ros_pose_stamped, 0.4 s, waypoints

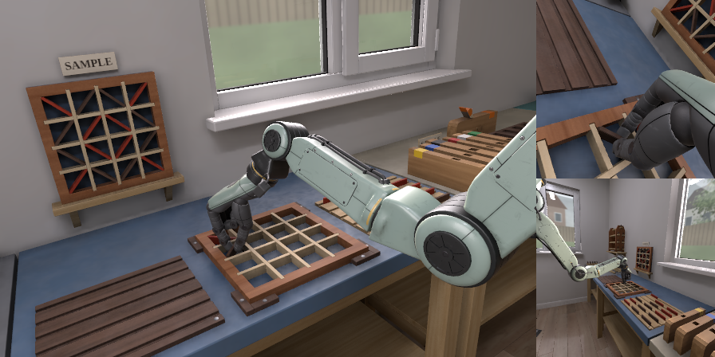R 679 -246 24, 2 1 -100, 100 -3 2, 0, tips 19 45 148, 22 66 150, 8 54 76, -14 51 67. Base. Camera 318 378 449, 36 -86 -37, -93 -36 -9
pose: {position: {x: 0.6786, y: -0.2463, z: 0.0241}, orientation: {x: 0.716, y: 0.698, z: 0.012, w: 0.005}}
gripper: {position: 0.0000}
thumb: {thumb_x: 0.0195, thumb_y: 0.0453, thumb_z: 0.1482}
index: {index_x: 0.0219, index_y: 0.0659, index_z: 0.1502}
middle: {middle_x: 0.0079, middle_y: 0.0537, middle_z: 0.0757}
ring: {ring_x: -0.0135, ring_y: 0.0514, ring_z: 0.0672}
base: {forward: 0.0000, left: 0.0000, turn_left: 0.000}

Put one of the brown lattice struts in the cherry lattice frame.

pose: {position: {x: 0.6787, y: -0.2458, z: 0.0203}, orientation: {x: 0.716, y: 0.698, z: 0.012, w: 0.006}}
thumb: {thumb_x: 0.0214, thumb_y: 0.0566, thumb_z: 0.1444}
index: {index_x: 0.0239, index_y: 0.0533, index_z: 0.1455}
middle: {middle_x: 0.0078, middle_y: 0.0539, middle_z: 0.0763}
ring: {ring_x: -0.0135, ring_y: 0.0506, ring_z: 0.0677}
